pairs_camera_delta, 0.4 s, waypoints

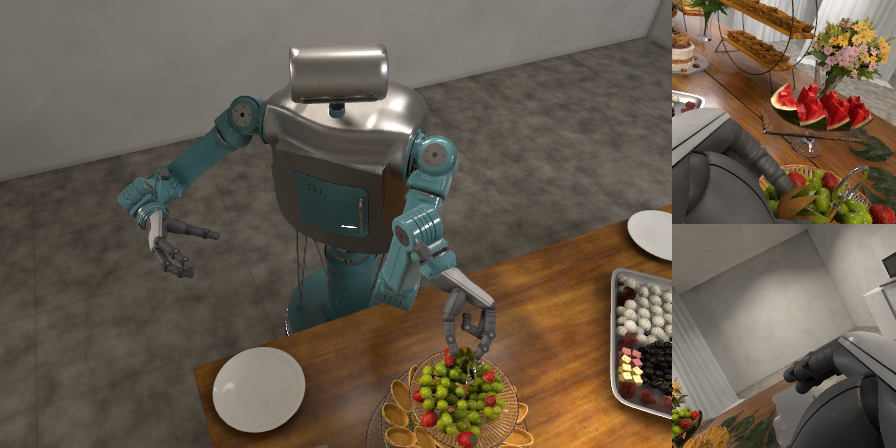R -266 54 1052, 93 36 -4, -23 51 -83, 96, tips 15 -12 123, 21 106 124, 4 106 125. L 218 210 885, -14 98 -16, -99 -15 -1, 13, tips 14 -26 124, 15 -65 125, 7 -44 64. Camera 1077, 0 -71 -70

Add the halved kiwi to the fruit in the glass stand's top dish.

R: position x=+0 y=+1 z=+0 rotation rx=-0.1 ry=+0.0 rz=-0.1 | L: position x=+0 y=+7 z=-3 rotation rx=+0.0 ry=+0.1 rz=+0.0 grip=-13 thumb thumb_x=+0 thumb_y=-6 thumb_z=-1 index index_x=+1 index_y=+6 index_z=-1 middle middle_x=+0 middle_y=+1 middle_z=+1
